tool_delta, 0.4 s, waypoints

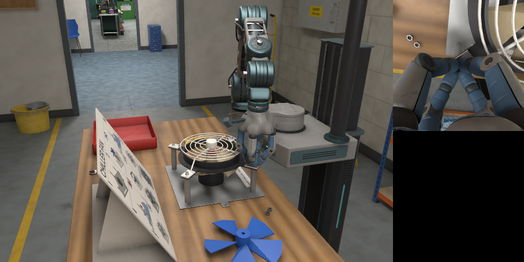R 173 477 930, 0 100 0, 38 0 92, 6, tips 0 -12 158, 13 0 158, 0 12 158, -12 0 158. Base. Camera 597, 0 38 92, 100 1 0

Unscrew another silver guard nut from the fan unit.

R500500503500500485494t500503499i495500498m500497499r504500499 B500500500
